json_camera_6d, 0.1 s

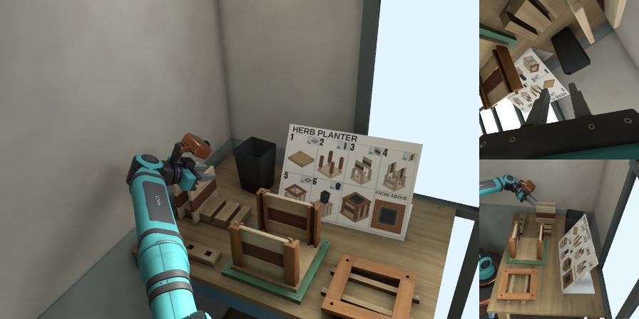R -99 39 1289, 66 1 75, -61 -58 55, 34. Camera 958, -8 -84 -54
{"arm": {"position": [-0.099, 0.039, 1.289], "rotation": [-0.437, 0.818, 0.375, -0.609, -0.576, 0.545], "gripper": 0.034}}

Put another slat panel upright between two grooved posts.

{"arm": {"position": [-0.120, 0.028, 1.313], "rotation": [-0.282, 0.874, 0.396, -0.729, -0.463, 0.504], "gripper": 0.034}}
